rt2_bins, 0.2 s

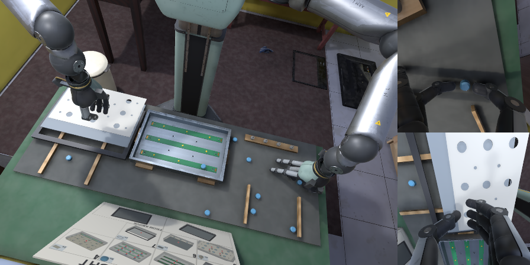R 450 -241 947, 1 0 -100, -100 0 -1, 10, tips 0 -15 145, 23 13 146, 0 13 146, -23 13 146. L 483 503 848, 0 1 -100, 42 91 1, 28, tips 0 24 129, 23 -102 129, 0 -22 130, -23 -103 129. Base. Camera 791 114 1608, -48 -1 -88, -21 97 11

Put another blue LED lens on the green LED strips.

0 128 128 128 128 128 128 234 128 128 128 128 128 128 128 128 128 128 128 128 128 128 127 128 128 128 198 128 128 128 128 128 128 128 128 128 128 128 128 128 128 128
